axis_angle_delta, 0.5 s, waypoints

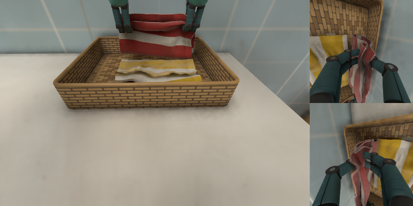R 688 -109 150, 54 0 -84, -84 -2 -54, 2, tips 0 -10 143, 12 9 145, -12 9 144. L 683 93 148, 52 1 -85, 85 1 52, 6, tips 0 13 144, 12 -10 145, -12 -10 145. Base. Head 0 42. Camera 192 0 248, 74 0 -67, 0 -100 0

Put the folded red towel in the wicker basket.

right position: -6.6 0.0 -5.4; rotation: -0.01 1.00 0.01 4.7; gripper: 0.0; thumb: 0.0 1.9 -1.0; index: 0.0 -1.5 -0.7; middle: 0.0 -1.5 -0.7
left position: -6.6 0.0 -5.3; rotation: 0.02 1.00 -0.02 4.3; gripper: 0.0; thumb: 0.0 -2.1 -1.2; index: 0.0 1.5 -0.7; middle: 0.0 1.6 -0.7
